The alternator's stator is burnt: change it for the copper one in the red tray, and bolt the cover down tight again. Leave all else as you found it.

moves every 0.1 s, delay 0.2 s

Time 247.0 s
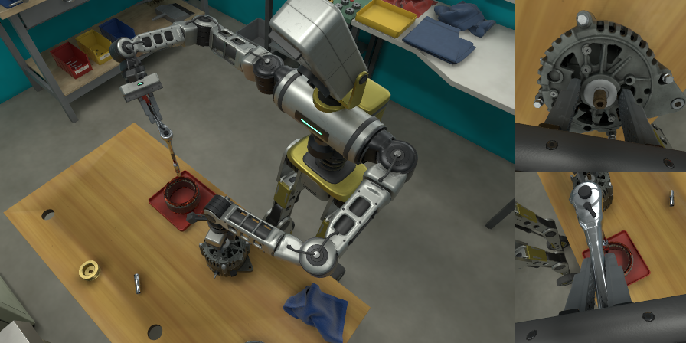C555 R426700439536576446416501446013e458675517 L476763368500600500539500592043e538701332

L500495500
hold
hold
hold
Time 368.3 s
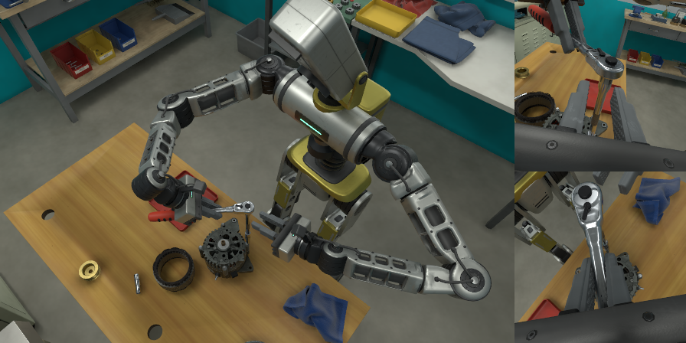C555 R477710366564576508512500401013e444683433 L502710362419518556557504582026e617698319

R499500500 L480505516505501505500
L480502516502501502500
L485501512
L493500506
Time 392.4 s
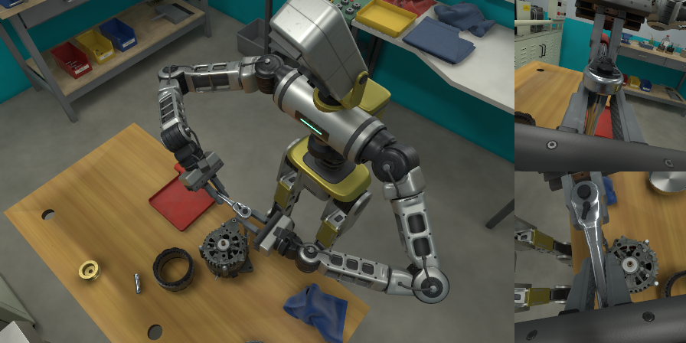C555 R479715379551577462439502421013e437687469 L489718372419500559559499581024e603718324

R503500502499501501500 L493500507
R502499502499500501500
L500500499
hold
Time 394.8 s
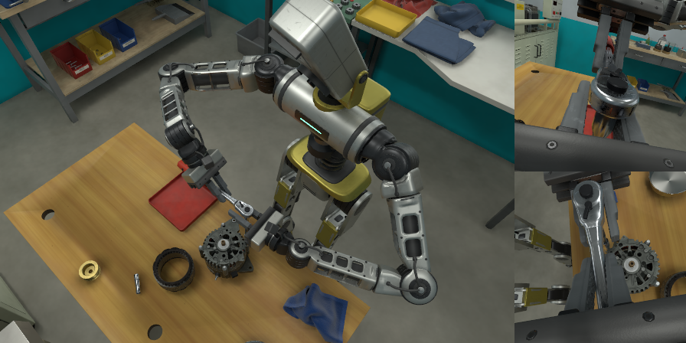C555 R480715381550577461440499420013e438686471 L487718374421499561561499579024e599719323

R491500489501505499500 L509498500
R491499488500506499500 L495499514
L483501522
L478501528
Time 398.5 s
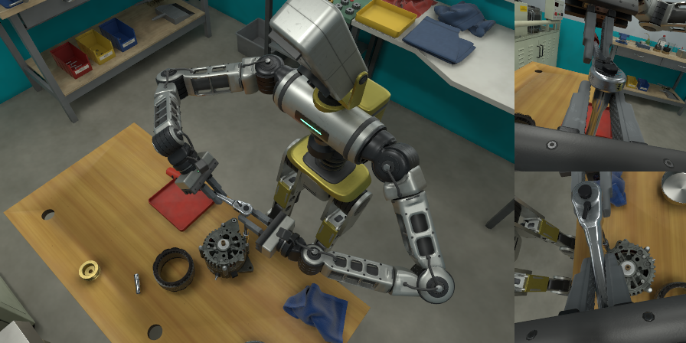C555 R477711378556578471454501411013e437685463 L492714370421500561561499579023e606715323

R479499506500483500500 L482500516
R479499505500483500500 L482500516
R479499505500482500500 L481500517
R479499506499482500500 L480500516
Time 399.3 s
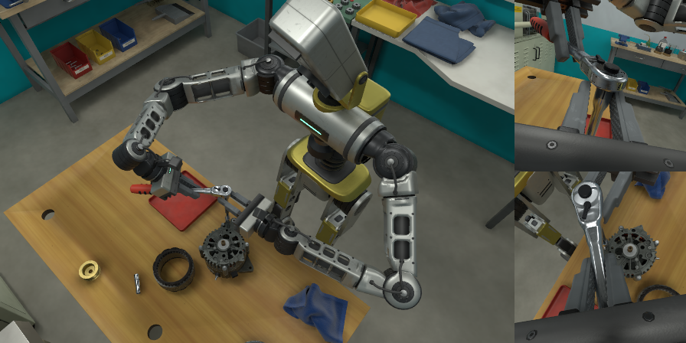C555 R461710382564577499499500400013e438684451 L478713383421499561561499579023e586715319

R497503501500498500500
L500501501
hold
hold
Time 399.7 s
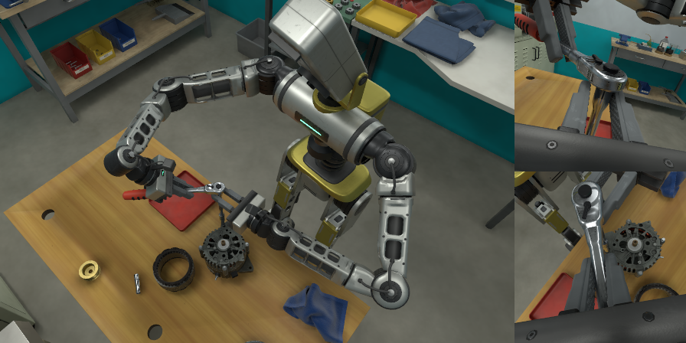C555 R457712383563577508512501401013e439681448 L473714386421500561561499579023e581715319

L500501501
R501501501 L501502501
L501502501
R500501500 L500502500
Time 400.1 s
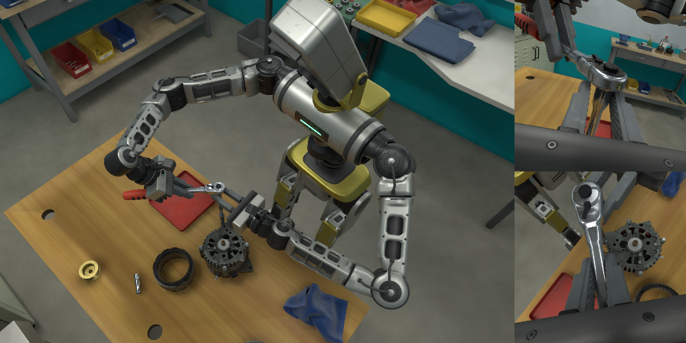C555 R457712383563577508512500401013e438681448 L473715386421500561561499579023e581715320

R499501500 L499502500
R499501500 L499502500
R499500500
hold
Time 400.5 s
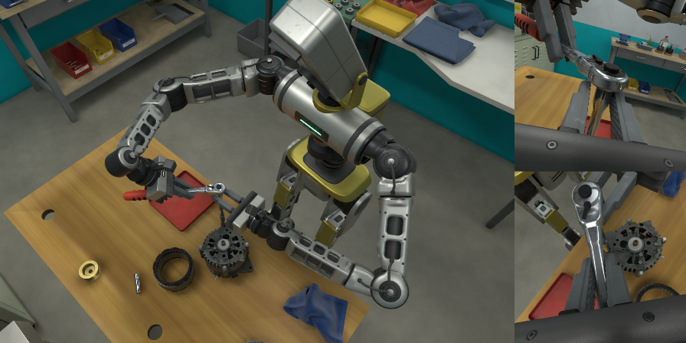C555 R457713383563577508512500401013e438681448 L473716386421500561561499579023e581716320

hold
R500500502 L500500501
R499500503 L500500503
R499500504 L500500504
hold
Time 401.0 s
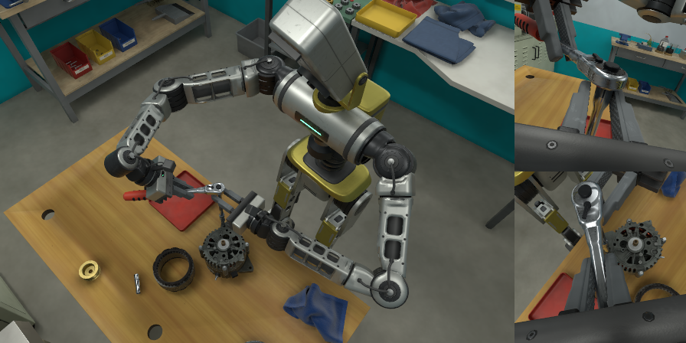C555 R456713383564577508512500401013e438682449 L473716386421500561561499579023e581717320

R499500500 L499500499
R499500497 L499500495
R499500495 L499500494
R500500495 L500500496
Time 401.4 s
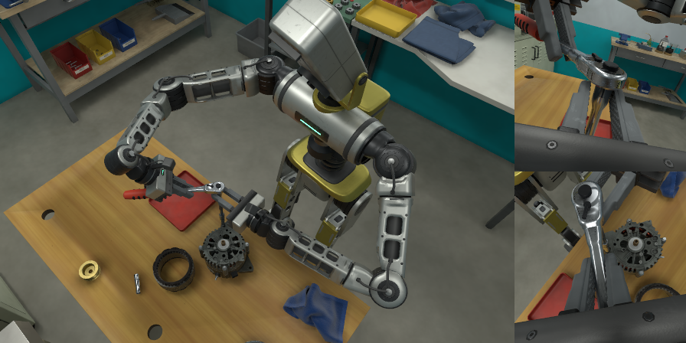C555 R456713384564577507511499401013e438682450 L473716387421500561561499579023e580717320

R501500499 L501500499
R503500503 L503500503
R504500504 L504500504
R503500503 L503500503
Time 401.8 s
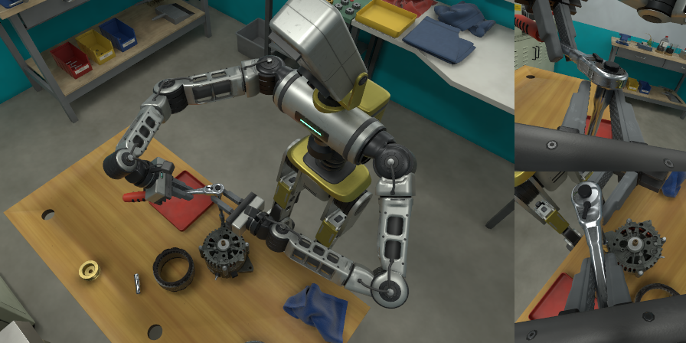C555 R456713383564577509512501401013e439682447 L473716386421500561561499579023e581717321

R501501501 L500500500
R498501499 L497500499
hold
hold
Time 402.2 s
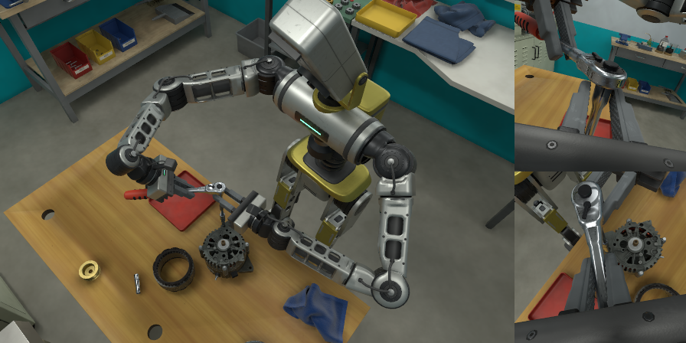C555 R457713384563577507511500401013e438682449 L474716387420500561561499580023e581717320

L500499499
hold
L500500500
R499500501 L499500501
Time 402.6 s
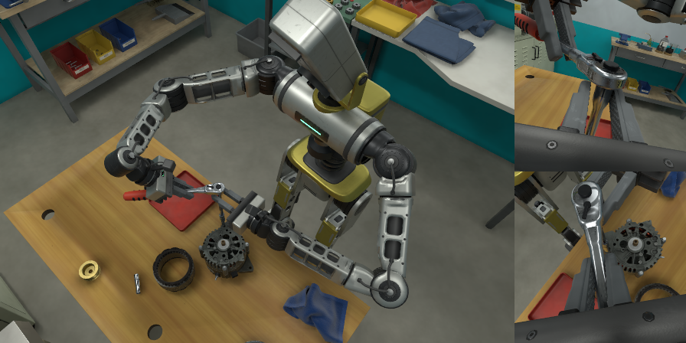C555 R456713383564577508512500401013e438682449 L473716387421500561561499579023e581717320

R499500502 L499500502
R498500503 L499500503
L499500503
R500500500 L500500499
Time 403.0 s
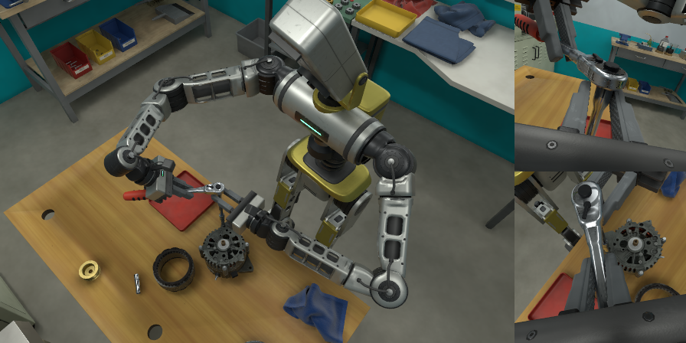C555 R456713384564577507511500401013e438682449 L473716387421500561561499579023e580717320

R501500497 L502500495
R502500495 L503501494
R502500495 L502500496
R502500500 L501500500
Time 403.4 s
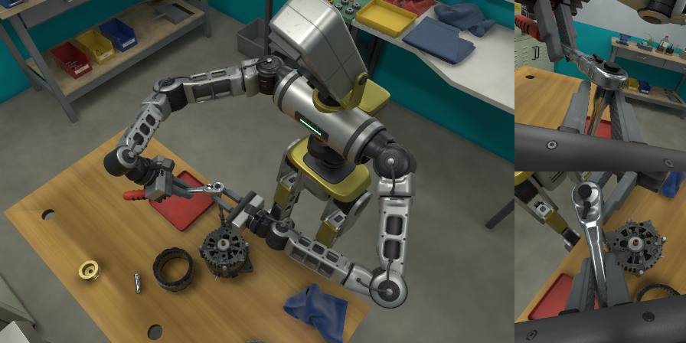C555 R456713384564577507511500401013e438682449 L473716386421500561561499579023e581717320

R502500504 L501500504
R502500505 L501500506
R502500504 L501500505
R500501501 L500500501
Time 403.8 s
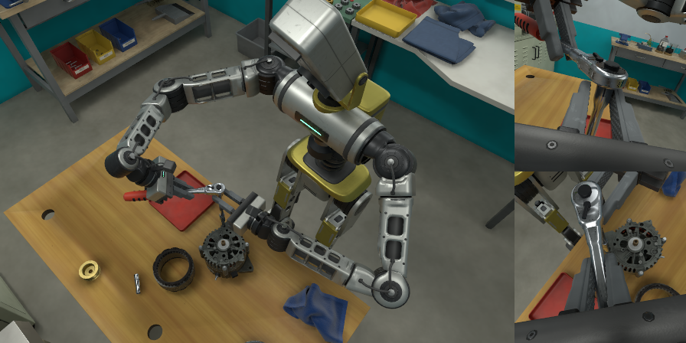C555 R457713383563577508512501401013e438682448 L473716386421500561561499579023e582717320

R499501498 L499500497
L498500497
hold
L500499500
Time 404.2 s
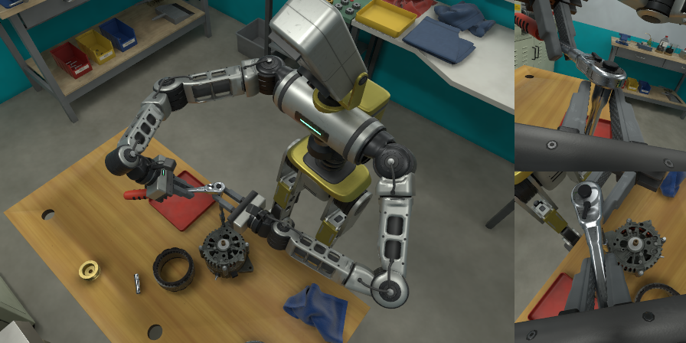C555 R456713384563577507511500401013e438682449 L473716387421500561561499579023e581717320

hold
L500500500
R499500501 L498500501
R497500502 L497500502
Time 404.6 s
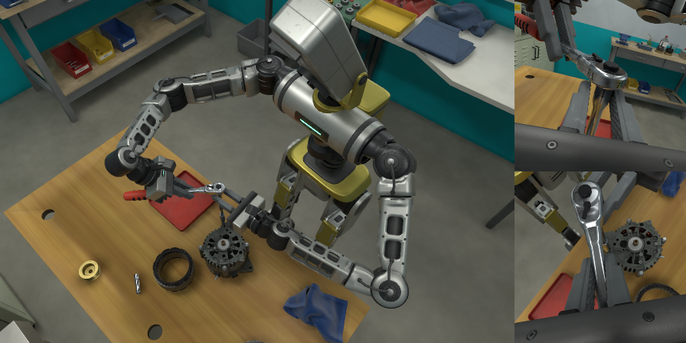C555 R456713384563577508512500401013e438682449 L473716387421500561561499579023e581717320

R496500503e500497503 L497500502
Re499492501 L498500502
R500499499 L500500499
R501499496 L502501496
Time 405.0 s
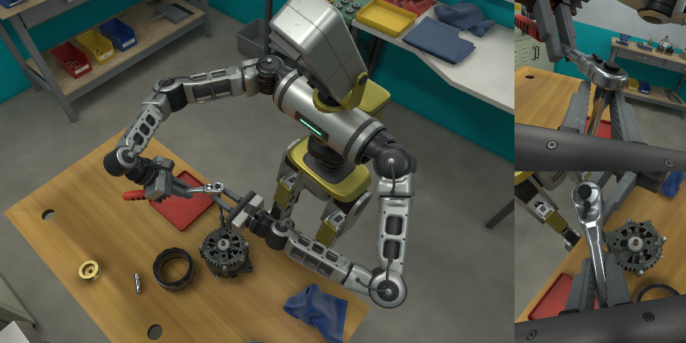C555 R456713384564576507511500401013e438682449 L472716387421500561561499579023e580717321

R502499495e501493495 L503499495
R502499496 L503500496
R501500500 L502500500
R501500504 L501501504
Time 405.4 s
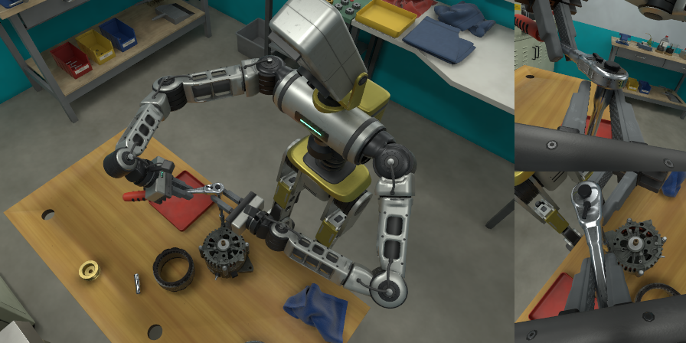C555 R456713383564577508512501401013e438679448 L473716386421500561561499579023e581717321

R501500506 L501500506
R501500505 L500500505
R500500501 L499499500
R499500498 L498500497
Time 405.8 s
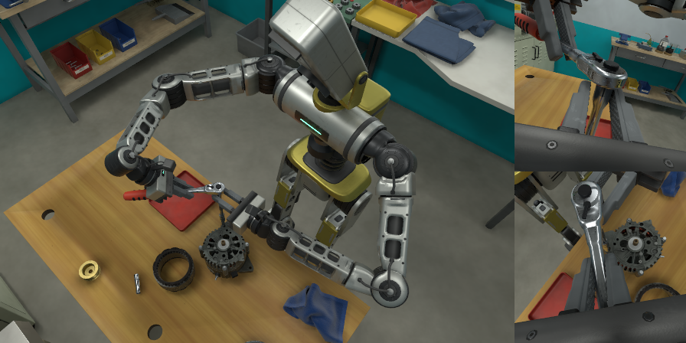C555 R456713384563577507511500401013e438679450 L473716387421500561561499579023e581717321

R499500498 L499500497
hold
hold
R501497500 L501498500
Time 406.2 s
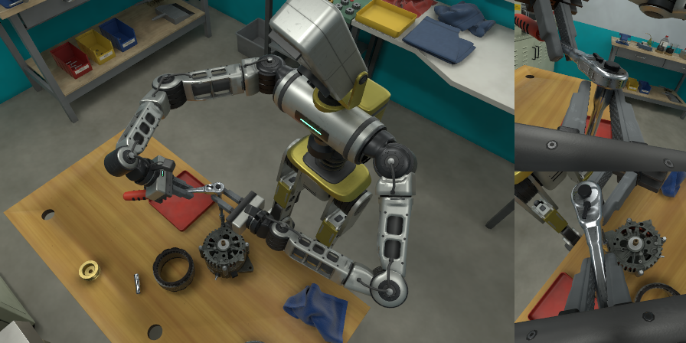C555 R456713384564577508511500401013e438679449 L473716387421500561561499579023e581717321

R502495499 L502496499
R502495498 L502496498
R502497497 L502498497
R501499498500500500500 L501501498
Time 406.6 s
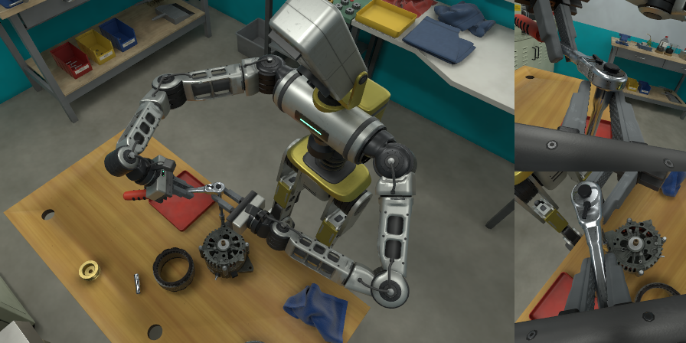C555 R457712383563577508512501401013e438679449 L473715386421500561561499579023e581716320

R500501499 L500502499
R499501500 L499503500
R499501500 L499503500
R499501500
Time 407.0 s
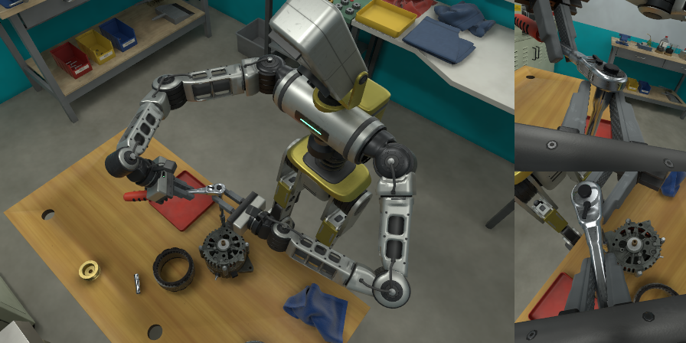C555 R457712383563577508512501401013e438679448 L473715386421500561561499579023e582716320

hold
R500501500
hold
L500500501
R500501502 L500500502
R500501503 L500500503
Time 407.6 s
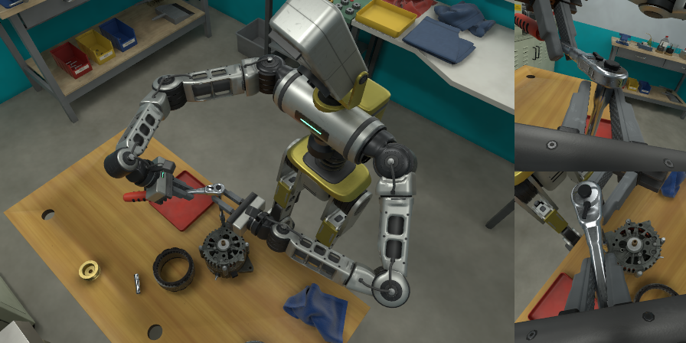C555 R456713383563577508512501401013e439679448 L473716386421500561561499579023e582717321

R499501505 L499500504
R500501505 L499500504
R500501502 L500500501
R500501499 L501500498
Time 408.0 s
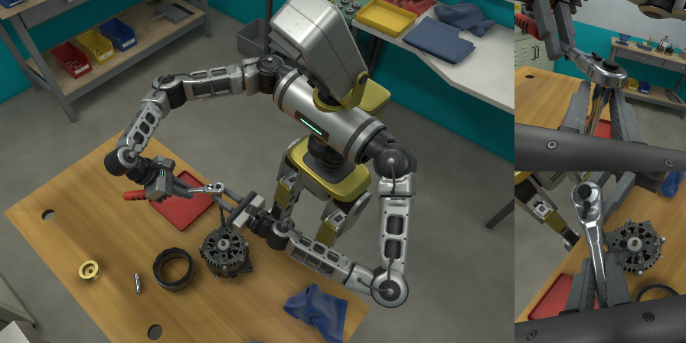C555 R456713384564577507511499401013e438679449 L473716387421500561561499579023e581717321

R500501498
hold
hold
L499500500
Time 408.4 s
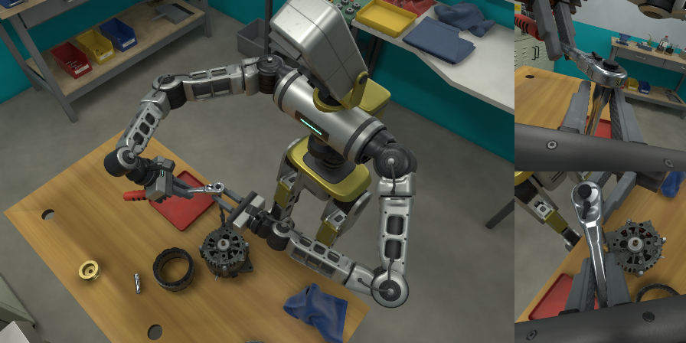C555 R456713383564577507511500401013e438679449 L473716387421500561561499579023e581717321

R499500501 L498499500
R498500501 L498499501
R498500501 L498500501
R500500500 L500500500
R502500500 L503500499
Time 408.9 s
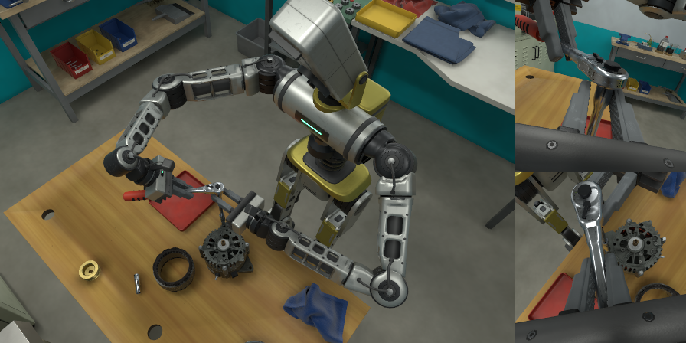C555 R456713384564576507511500401013e438679449 L472716387421500561561499579023e581717321

hold
R501501500
R500501500
hold
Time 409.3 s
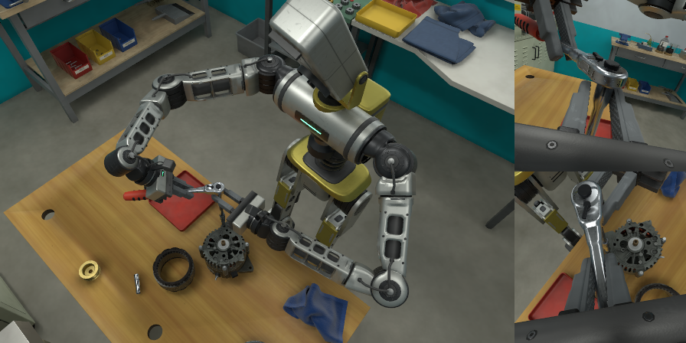C555 R456713383563577507511500401013e438679449 L473716387421500561561499579023e581717321

hold
L499500500
R499500500
R497500501 L498499500
R497500501 L497499501
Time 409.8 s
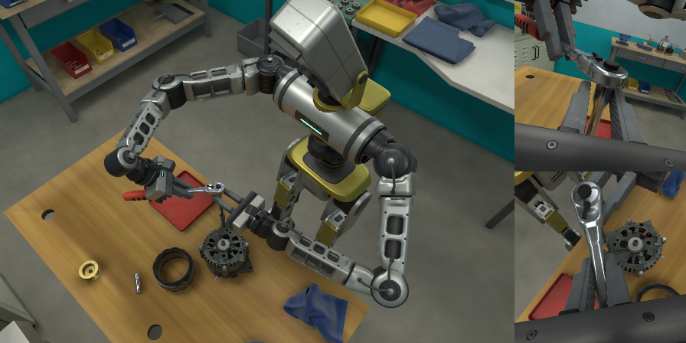C555 R456713383564577508511500401013e438679449 L473716387421500561561499579023e581717321

R499500501 L500500501
R503500499 L503500499
hold
hold
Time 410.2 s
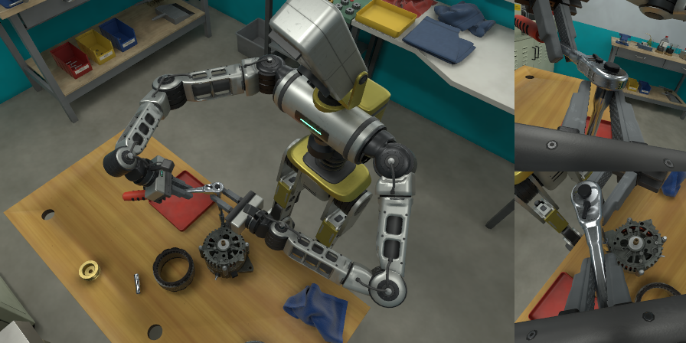C555 R456713384564577508512500401013e438679449 L472716387421500561561499579023e580717321

L500501500
hold
hold
R501499500 L501499501
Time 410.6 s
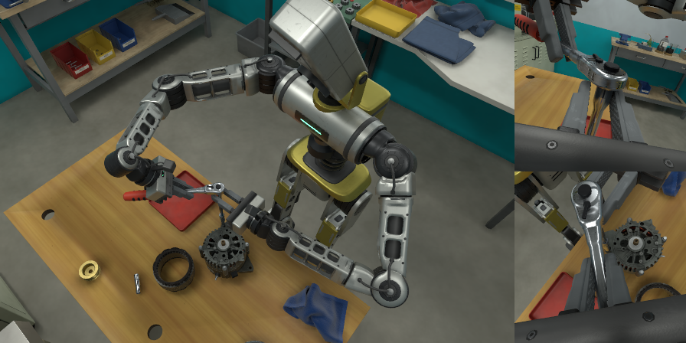C555 R456713383563577508512501401013e438679449 L473716386421500561561499579023e581717321

R501498501 L501498501
R500497503500505500500 L501498500
R499498505500509500500
R499500505 L500501501
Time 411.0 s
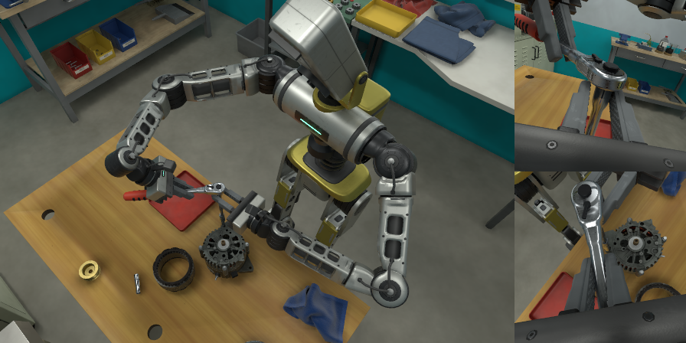C555 R456713383563577508512501401013e438679449 L473716387421500561561499579023e581717321

R499501502 L500502501
L500502500
hold
R500499500
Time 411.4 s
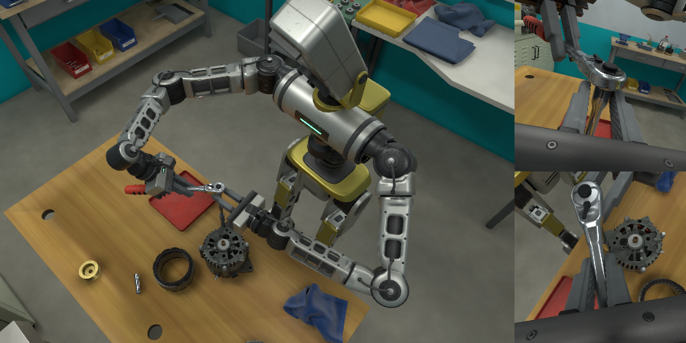C555 R456713385563577502503500400013e437680454 L473716387421500561561499579023e581717321

L500500500
hold
R500500500 L500501499
R501501499501501501500 L501502499
hold
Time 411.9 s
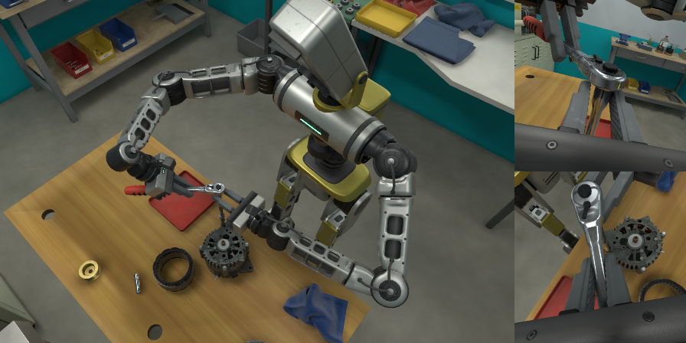C555 R456713385563577503504501400013e437680453 L473716387421500561561499579023e581717321

R500500499
R495501496500502501500 L502500502
R492501494500504501500 L502499506
R493500497499508501500 L492500513
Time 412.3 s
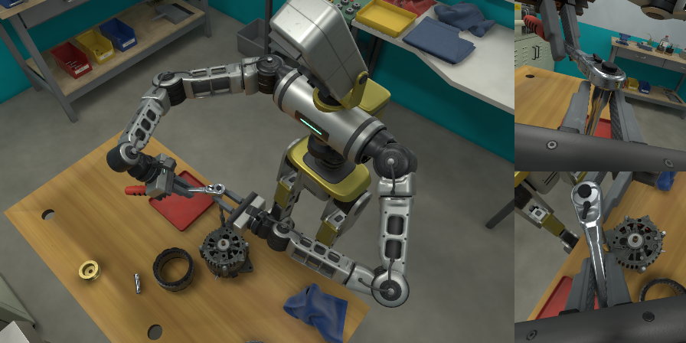C555 R456714385563578503503502400013e438680453 L473717386421500561561499579023e582718321

R495500501498512502500 L483501522
R497499502498515502500 L478502527
R499499503499514502500 L478502526
R506499507499506502500 L483500514
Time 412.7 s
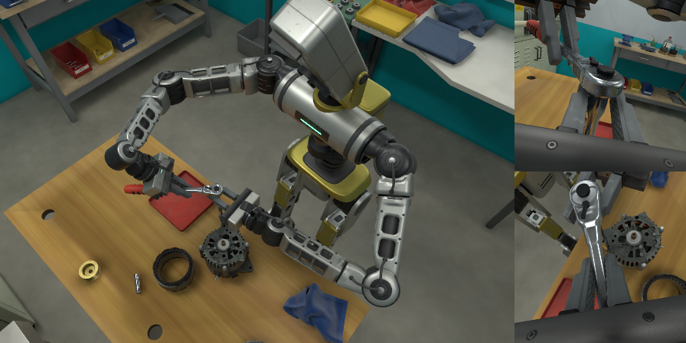C555 R455714385564577499495502400013e437680455 L468717390419499559559499581024e576716321

R511499511499499501500 L492498501
R510500512500500500500 L505499487
R508501512502504499500 L517500478
R507501512502505498500 L523501473
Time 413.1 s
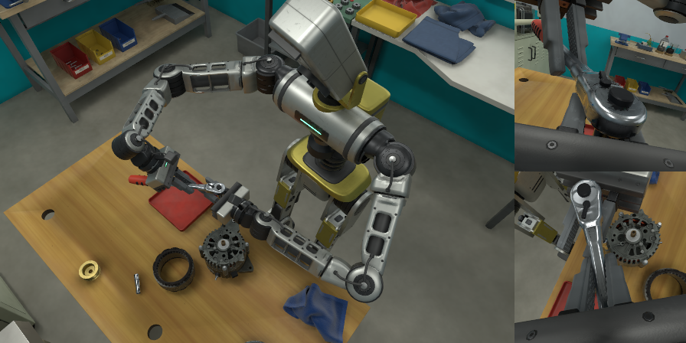C555 R457714388561579492487500401013e437680462 L463717395421500562562499579024e567716323

R505501510501505498500 L524501475
R498501501501505498500 L518500487
R491501493501506498500 L509498500
R492501493501509499500 L495499513
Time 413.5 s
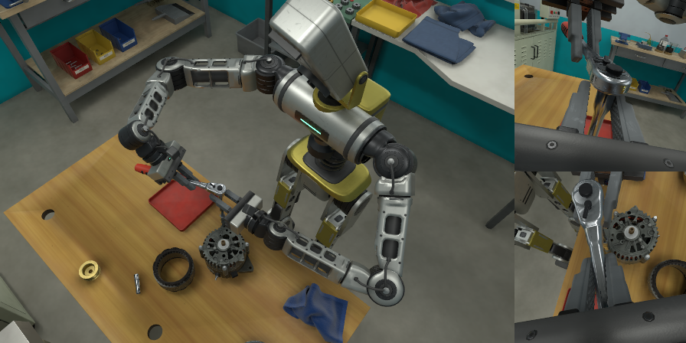C555 R458714391559579482472500404013e437681470 L472717387421500561561499579023e580719322

R496500499500512501500e501496514 L483500522
R500500502499515502500 L478501528
R501500502499514501500 L478501526
R506500506499506501500 L484500514
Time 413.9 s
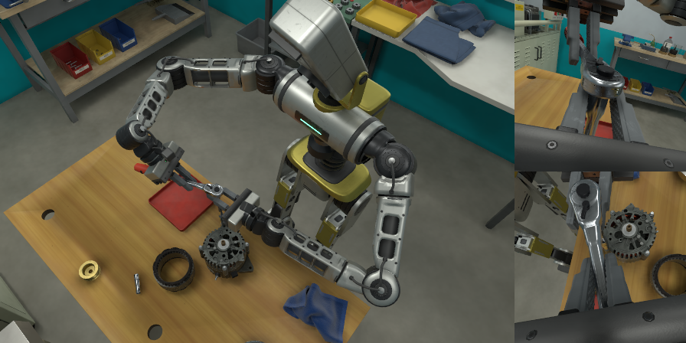C555 R456714391560578480465502406013e437681471 L468717390419499559559499581024e576717321

R510499511499499501500 L492499501
R511500512500500500500 L506499487
R509500511501504499500 L518501479
R508501511501505498500 L523502474
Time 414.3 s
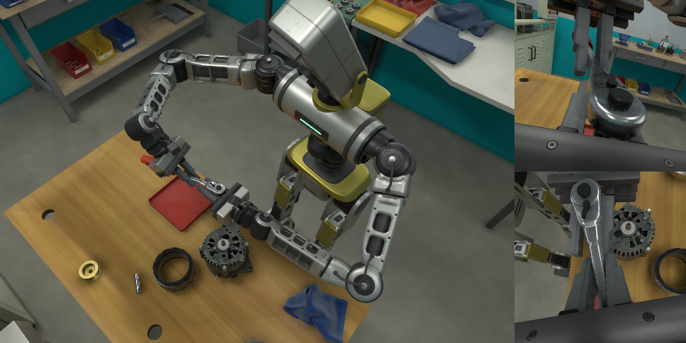C555 R458714394556578473457499410013e438680479 L463717395421499562562499579024e567717324

R506501509501505498500 L523502476e534504497
R499501500502506498500 L517499487e522498496
R493501491502507498500 L509497500e507496496
R494501491501508499500 L495499513
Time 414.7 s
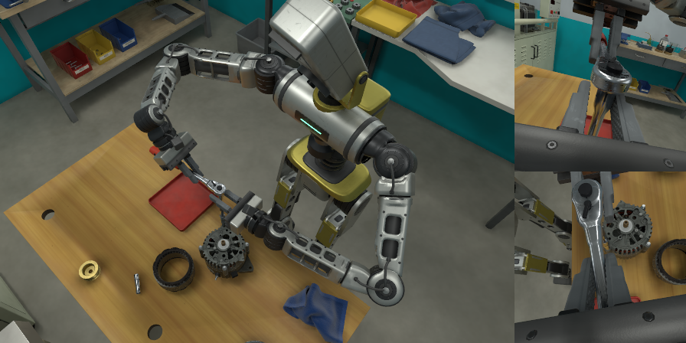C555 R460714396552578466446499416013e440680486 L471718388421500561561499579024e579718322

R497500496499510501500 L484501522
L478501529
R499501497499506501500 L478502527
R503500502499501500500 L484500515
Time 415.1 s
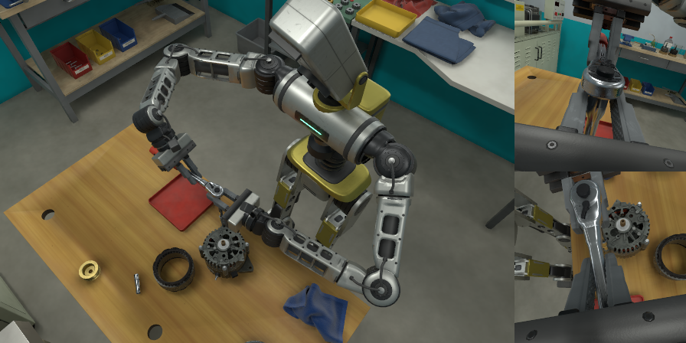C555 R459714395551578464440502420013e440680486 L468717390419499559559499581024e577717321

R508500509499496501500 L492499501
R508500510500495500500 L506499487
L518501480
R504501505 L523502474
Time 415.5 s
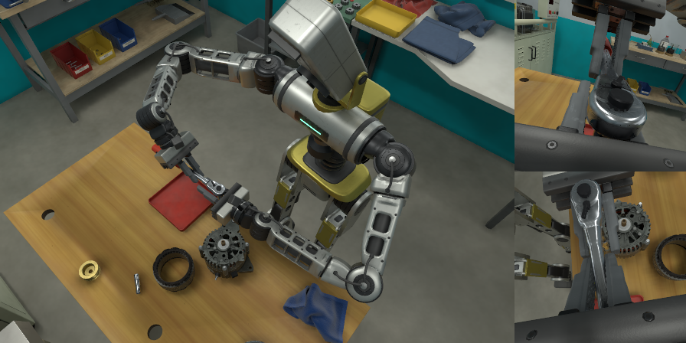C555 R460714397550578462440499420013e440680488 L462717395421500562562499579024e567717323

R503501503501496499500 L524502476
R497501497501500499500 L518500487
R492500490501505499500 L509498500
R492500489501505499500 L495499513
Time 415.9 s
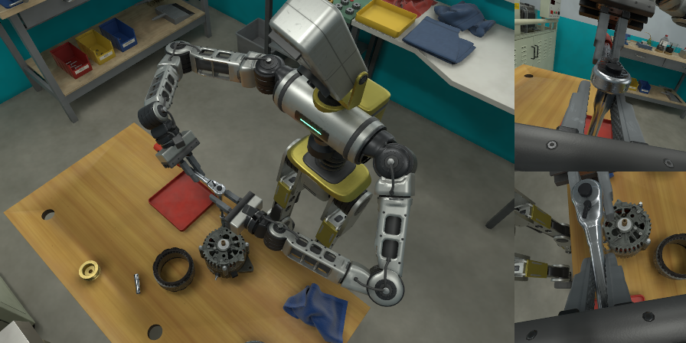C555 R461715397550578462440500420013e441680489 L472718387421500561561499579023e580719322

L483500522
L478501529
R498500495 L478502528
R501500498499503501500 L486501518
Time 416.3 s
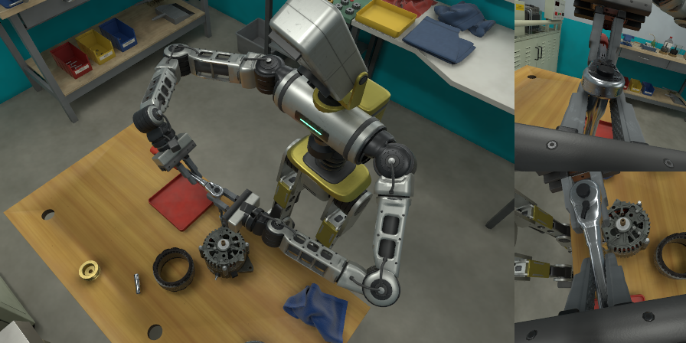C555 R459715395551578464440503420013e440680486 L469718389419500559559499581024e577717321

R503499502499501501500 L494500508
R502499502499501500500 L499500501
hold
R501500500
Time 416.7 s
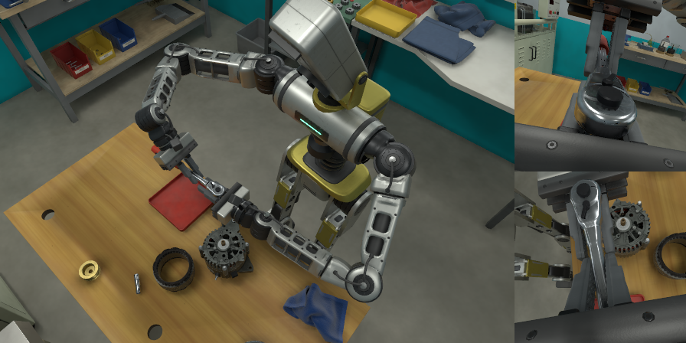C555 R460715396550578463439501420013e440680487 L462718395421499561561499579023e567717324

hold
R502499501500499500500
R504499505500496500500e500497501 L498499497
R507499508500494499500e501497503 L498498494
R507500508 L508499487
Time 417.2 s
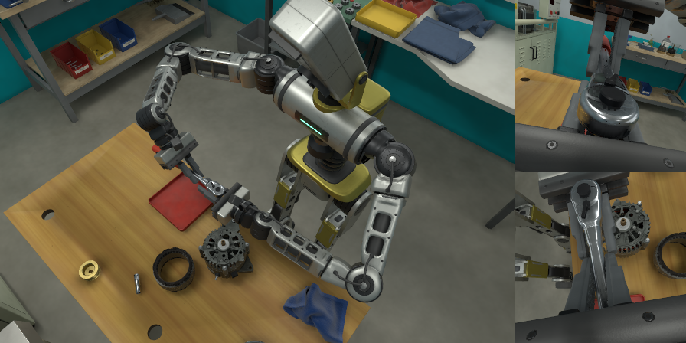C555 R460715396550578463439501420013e440680488 L462718395421500561561499579023e567717323

L518500478
L523501473
R503500503 L523501475
R496500496501500498500 L517499486
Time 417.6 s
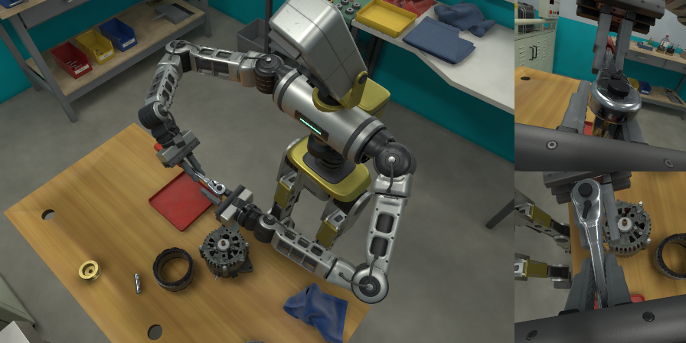C555 R461715397549578462440499420013e441679490 L465718393421500561561499579024e573718323

R491500488501506498500 L509498500
R491500488501506499500 L495499514
R494500492499505501500 L484500523
L479501529
